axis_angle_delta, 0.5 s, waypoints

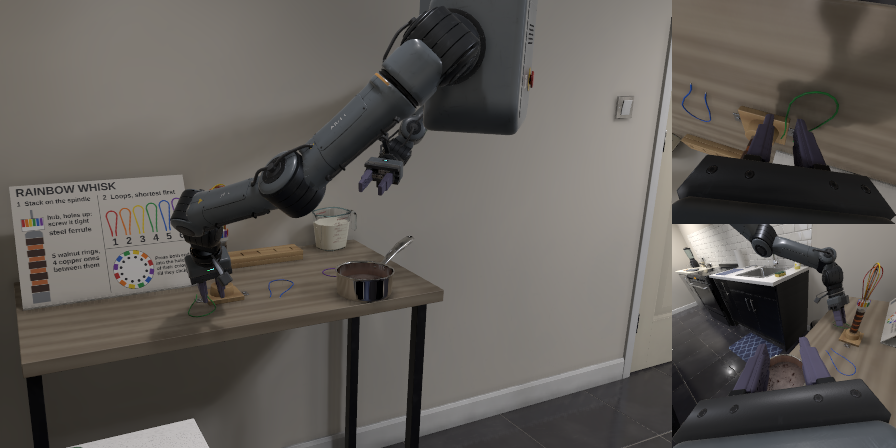R 288 -250 256, 7 96 -29, 100 -5 7, 43. L 575 78 40, 17 -44 -88, 74 64 -18, 29. Base. Camera -174 1382 617, 31 -91 -26, -94 -33 2

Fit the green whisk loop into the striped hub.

right position: 0.0 0.0 0.0
left position: 0.2 -0.2 -1.5; rotation: 0.92 -0.39 0.09 0.5; gripper: 1.8
base: 0.0 0.0 0.0
